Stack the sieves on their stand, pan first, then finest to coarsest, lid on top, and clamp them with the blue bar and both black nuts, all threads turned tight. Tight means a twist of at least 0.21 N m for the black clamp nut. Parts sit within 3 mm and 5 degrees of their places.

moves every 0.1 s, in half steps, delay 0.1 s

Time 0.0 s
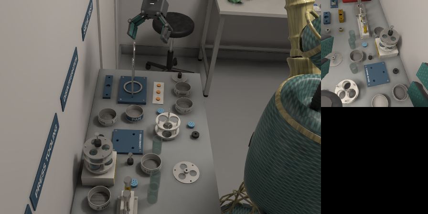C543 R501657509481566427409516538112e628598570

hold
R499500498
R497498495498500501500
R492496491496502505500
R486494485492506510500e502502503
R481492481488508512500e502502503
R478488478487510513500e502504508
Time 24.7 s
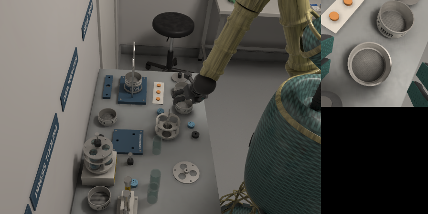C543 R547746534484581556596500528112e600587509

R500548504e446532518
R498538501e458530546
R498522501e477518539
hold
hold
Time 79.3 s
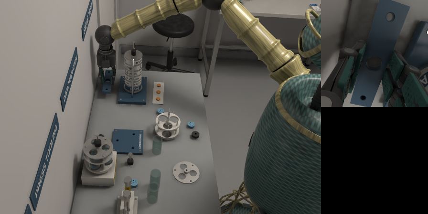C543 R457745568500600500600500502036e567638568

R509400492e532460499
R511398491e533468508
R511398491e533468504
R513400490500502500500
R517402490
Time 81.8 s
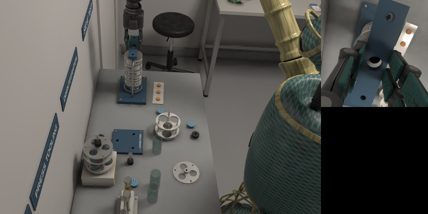C543 R486699564501600500600499501036e602612574

hold
hold
R500500500
hold
R502502499
R502510499e497496495
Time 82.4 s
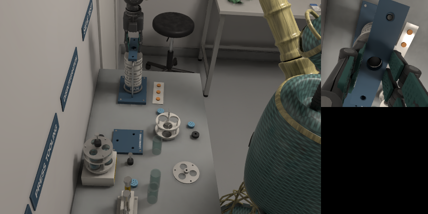C543 R486701564501600500600499501036e602612575

R500522500
R499526498
R499524498
R500514500
hold
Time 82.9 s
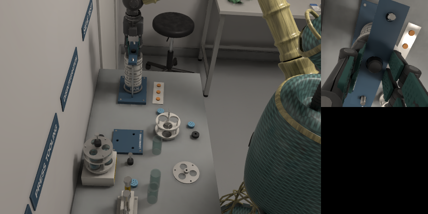C543 R486706564501600500600499501036e600613574

hold
R502502499500500500514
hold
hold
R499500498
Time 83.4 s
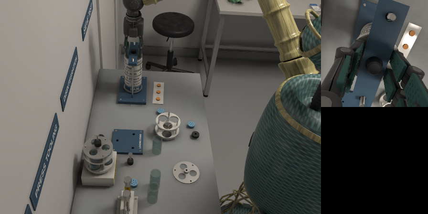C543 R487707564501600500600499501050e600613575

R499486498
R500464500
R498448497500496500500
R497448490500490500500
R490458471500476500500
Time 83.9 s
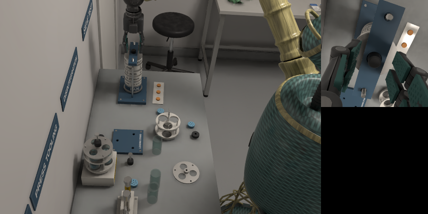C543 R486699563501600500600499503050e602611574

R478468443500456500500
R468482419500436500500
R465494402499420498500
R464506398499410498494
R464514398500404500500
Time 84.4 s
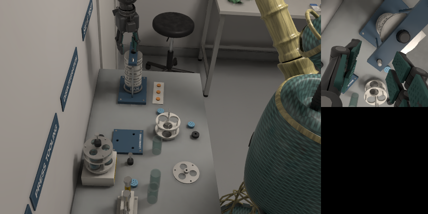C543 R480693547501600500588499548050e595613571

R466526401498402501500
R470536404497400499500
R474548413497400499500
R478560420497400499500e445550493
R482570427497400499500
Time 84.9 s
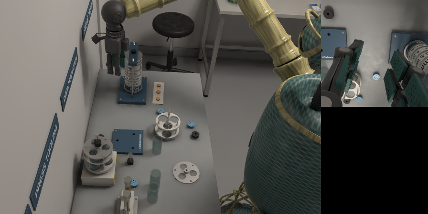C543 R471701521501600501515499599044e579624568

R482578431498398501500
R480582435498400501500
R479584433497400499500
R477582430497402499500
R473578428497406502500
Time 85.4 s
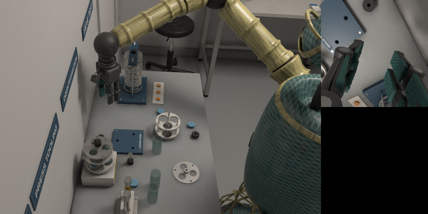C543 R466722502501600501428500570044e564641566

R471572429497416502500
R473568435498428501500
R480562451500446500500
R490550476500470500500
R499534494498488501500
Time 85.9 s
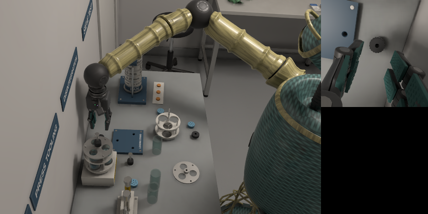C543 R459742485501600500400501504044e550659559

R500514500
hold
hold
hold
R500516500
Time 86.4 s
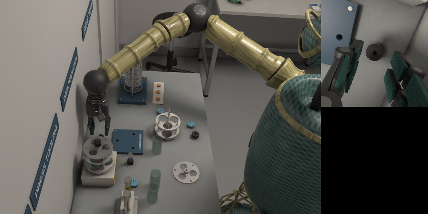C543 R458746484500600500400500499044e548662559

R500532500
R502542499e493512497
R500542500
R500538500
R499530498
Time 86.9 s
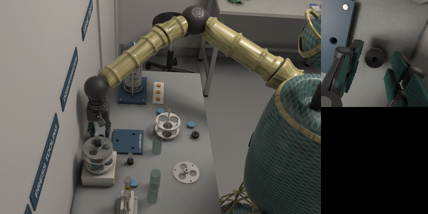C543 R458755484500600500400500499044e547666558

R501516497
R502504499
hold
hold
R500500500500500500460
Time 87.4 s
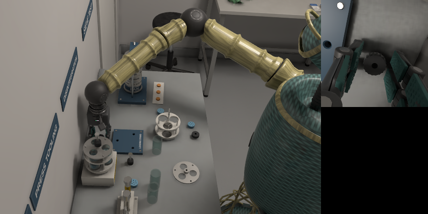C543 R458758484500600500400500499044e546667558

R500500500500500500460
R500500500500500500460
R500500500500500500470
R501496497
R501478497
